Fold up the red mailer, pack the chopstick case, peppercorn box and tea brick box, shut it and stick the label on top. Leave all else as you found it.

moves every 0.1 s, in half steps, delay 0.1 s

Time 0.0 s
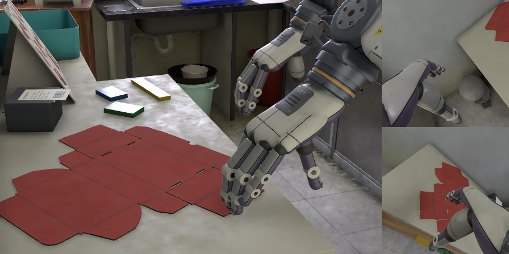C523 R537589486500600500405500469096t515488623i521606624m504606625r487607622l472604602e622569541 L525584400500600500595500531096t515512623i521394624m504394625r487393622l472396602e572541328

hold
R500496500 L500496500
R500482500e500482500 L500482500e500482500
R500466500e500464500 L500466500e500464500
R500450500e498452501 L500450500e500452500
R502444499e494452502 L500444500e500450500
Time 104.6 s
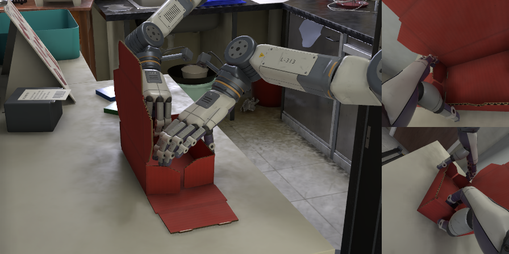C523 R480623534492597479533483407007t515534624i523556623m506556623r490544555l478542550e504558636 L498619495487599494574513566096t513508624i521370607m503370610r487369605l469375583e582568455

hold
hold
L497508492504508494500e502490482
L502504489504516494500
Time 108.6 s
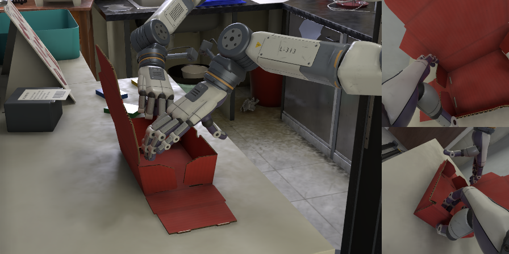C523 R480621533486596477532483407031t515524624i523569625m506570625r490541567l479539560e504557639 L496613489497600502588502547096t515537606i521371607m504370608r487370604l470376584e582559444

Rr500500497l501500497
Rt500506499r500500497
Rt500501500i500498500m500499500r500500497l501500497
Rt499500500i500499500r500500497
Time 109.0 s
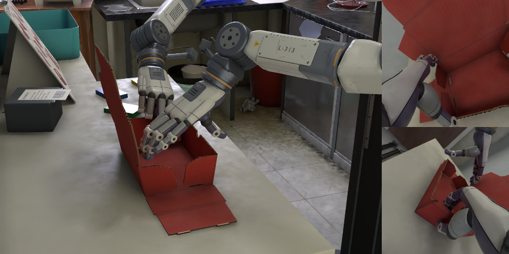C523 R480621533486596477532483407024t516528623i523568625m506567624r490540564l479539557e504557639 L496613489498600503589500545096t515537606i521371607m504370608r487370604l470376584e582559444

R502500499t500499500m500500501l500501499 L503500501
Ri500500501m500501500r500501499 L505500502e499494496
Rr500501501l500501501
Ri500499500l500500502
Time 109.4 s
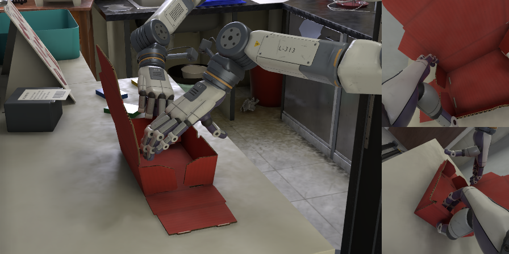C523 R480621532486596477532483407026t515526624i524568625m506567625r490540561l479540555e504557638 L496613489498600503589500545096t515537606i521371607m504370608r487370604l470376584e582558444

Rr500500502
R500500500l500499502
Rt500500501r500499502
L499504498
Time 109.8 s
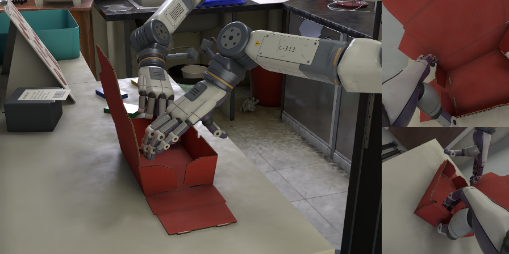C523 R480621532486596477532483407027t515526624i524568626m506568625r490541563l479540557e504557638 L496613489498600503589500545096t515537606i521371607m504370608r487370604l470376584e582558443

Rl500500501 L499510496499500503500
L498516494
L500520496497500503500
L499522498498500505500
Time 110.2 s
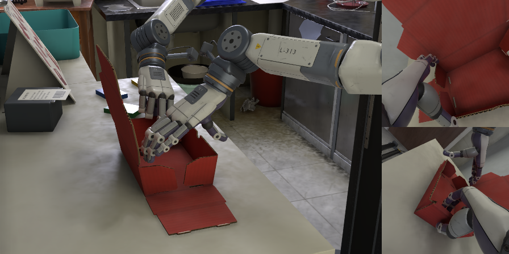C523 R480621532486596477532483407027t515526625i524568625m506568625r490540564l479539558e504557638 L496614489497600503589501545096t515537606i521371607m504370608r487370604l470376584e583558444

L500526500498502507500
L501526502497500510500
Rr500500501 L506526504493496511500
L507528506492494514500m501501502
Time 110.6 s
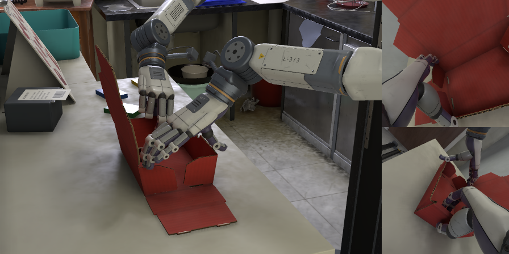C523 R480621532486596477532483407027t515526625i524568625m506568625r490540564l479539558e504557638 L496618488492600501589507545096t515537606i521371607m503368606r487370604l470376584e585561445

L505528507492494514500m501503503
L501522508495490508500t500499500m500505504
L497516510499484503500m500507505
L493512511501482497500m500509506
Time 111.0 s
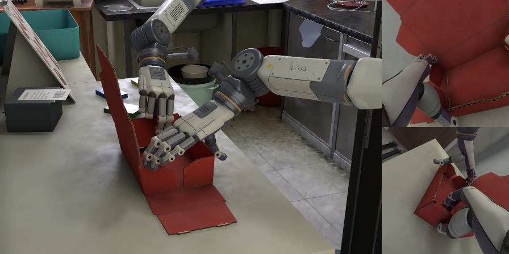C523 R480621532486596477532483407027t515526625i524568625m506568625r490540565l479539558e504557638 L496622489482598494586518548096t515537606i521371607m504364605r487370604l470376584e587565448

L493512511503482497500m500511506
L493512511502480495500m499512507e478510527
L493512511502480495500m499513508
L495512508502486495500t501499501m499514508
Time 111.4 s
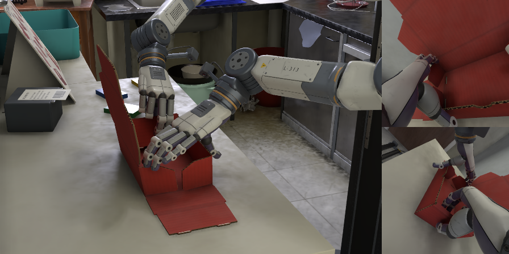C523 R480621533486596477532483407028t515525625i524568625m506568625r490540565l479539558e504557638 L494622491482598492579520559096t514537606i521371607m505364605r487370604l470376584e584568453

Ri501500500 Lm499514508
Ri500501500 Lt502499501m499515508
Rt501502499i499500500 Lm499515508
Ri499500500 Lt503499501m499516508
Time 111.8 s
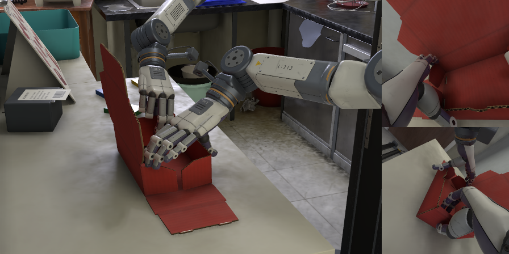C523 R480621533486596477532483407029t514524625i524568625m506568625r490540565l479539558e504557638 L494622492482598490575521563096t514537606i521371607m504366606r487370604l470376584e582569456

Ri500499500
Lm499516508
hold
Lm499516508
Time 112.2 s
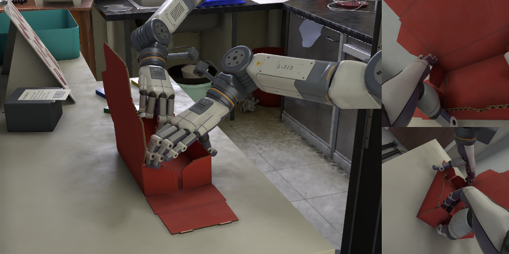C523 R480621533486596477532483407029t514524624i523568625m506568625r490540565l479539558e504557638 L493622492481598489575521563096t515537606i521371607m504368607r487370604l470376584e582569456

Rt501502500 Lm500516508
R497502499500498500500
R495502498500496500500 L504516500m500516508
R492502496500492500500 L507516502t502499502
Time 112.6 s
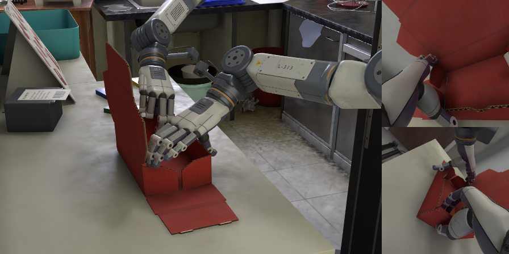C523 R480621533486596477532483407030t514523625i524568625m506568625r490540565l479539558e504557638 L493621492481598489575522563096t515537606i521371607m503369607r487370604l470376584e582569456

L507516502
Lt501499501
Lm501515507
hold
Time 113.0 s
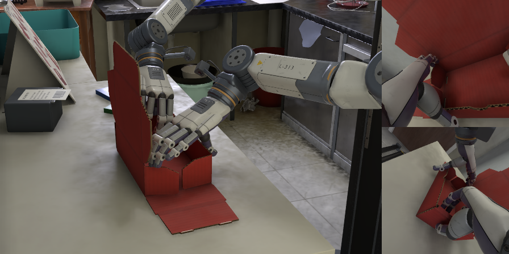C523 R480621532487596477535483408030t515523625i524568626m506568625r490540565l479539558e504557638 L494621492481598489575522563096t517536607i521371607m503370608r487370604l470376584e582569456

Lt499500499
L503516497505504492500m501514507
L504514494505512492500
L504514492507512491500t499500500
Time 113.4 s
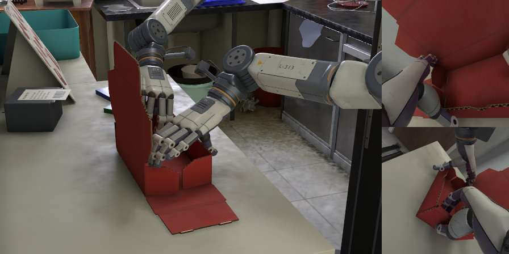C523 R480621532487596477535483408030t516523625i524568626m506568625r490540565l479539558e504557638 L494621492481598489575522562096t516536606i521371607m503370608r487370604l470376584e582569456

hold
Lm502513506
L502516499505502492500t499499500m501512506
Lm502512506
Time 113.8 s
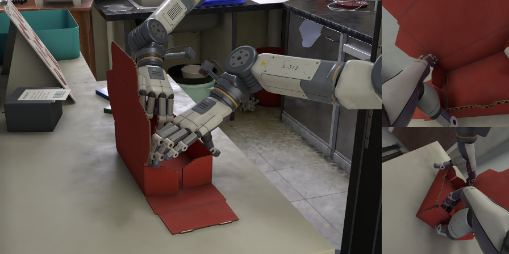C523 R480620532487596477535483408030t515523625i524568626m506568625r490540565l479539558e504557638 L495621491481598490578521559096t515536606i521371607m503371609r487370604l470376584e584568454

Rt499504499
R497504499504500500500t500513497i499495499m500495499r500500499 L500516500m502511506
R496508500510500503500t501526492i499489497m500490497r500500497l500501498 L497516499t500500501
R494510500513500506500t503536486i498483494m499484494l501501497
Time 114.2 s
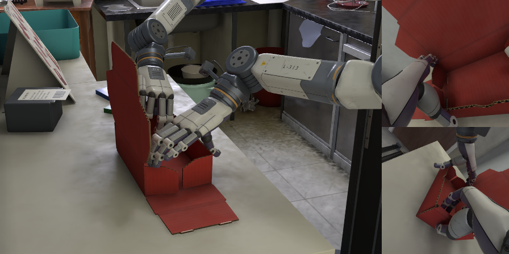C523 R480621533486596477535483408028t515525624i524568625m506567624r490540565l479539558e504557637 L495621491481598490578521559096t515536606i521371607m504371609r487370604l470376584e584568453

R494508500514500508500i498485495r500500497 Lm502510506
R495504498512500508500t502523490i498488496m499489495r500500497l501501498
R497502497510500505500i499488496m500489495l500500498
R497502499510500503500t502521491i499487496m500488495r500500497l500500498 Lm501511505
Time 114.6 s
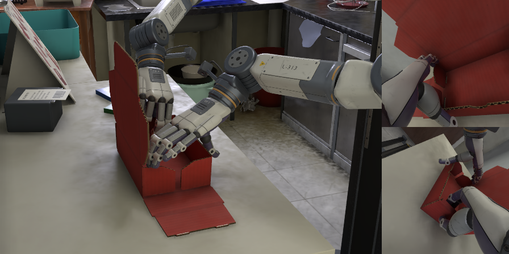C523 R479622534482597485536492407004t516540621i522559623m506559622r491540562l479540556e502556636 L494621491481598490578521559096t515536607i521371607m504370609r487370604l470376584e584568453

R497502499510500503500t502523489i499487495m499487495l500500498 Lm501511505
R499504498512500504500t501524489i498486495m499486495r499501497l500501498
R499506498517500505500t501525488i497485494m499486494l500501498 Lm501510505
R499508498519500506500e484496480
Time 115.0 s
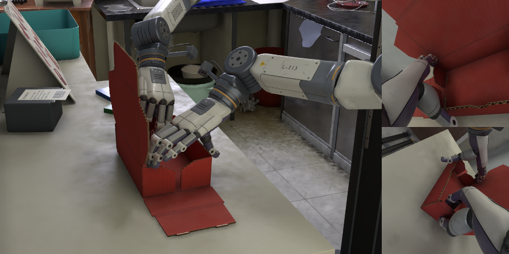C523 R479622533479597492536500407003t516539622i524557624m506557623r490540558l479541553e501556634 L494621491481598490578521559096t515536607i521371607m504370608r487370604l470376584e584568453

R497510499519500506500
R498510501519500506500t501527488i499487495r500502499
R496512501518500504500
R496514501520500503500
